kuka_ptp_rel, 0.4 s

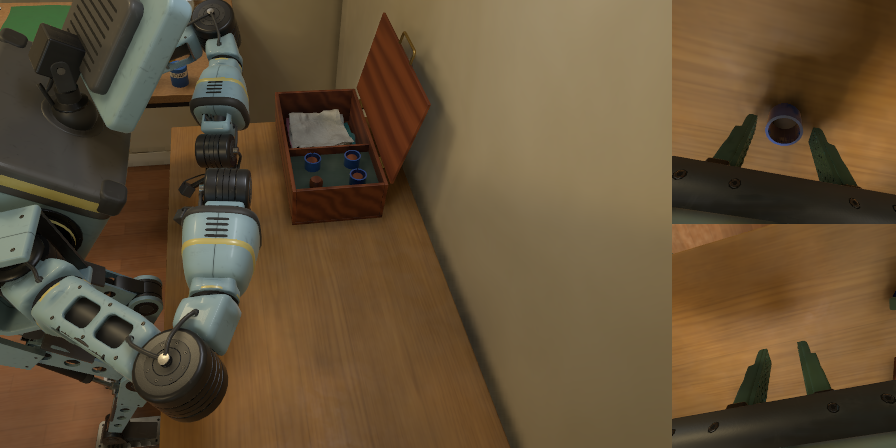R joints 135 49 -86 129 -76 95 -98, 391 -187 140, 0 0 -100, 1 100 0, 32. L joints 141 18 -111 122 89 -70 102, 398 39 35, 13 0 -99, 2 100 0, 60. Torso joints 310. Base. Camera 407 -810 959, 18 64 -74, 98 -19 7

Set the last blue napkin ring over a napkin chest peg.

R: PTP_REL {A1 0.06, A2 0.01, A3 0.03, A4 -0.01, A5 0.06, A6 0.03, A7 0.00}
L: PTP_REL {A1 -1.01, A2 -0.24, A3 -0.76, A4 -0.28, A5 -1.38, A6 0.41, A7 0.58}
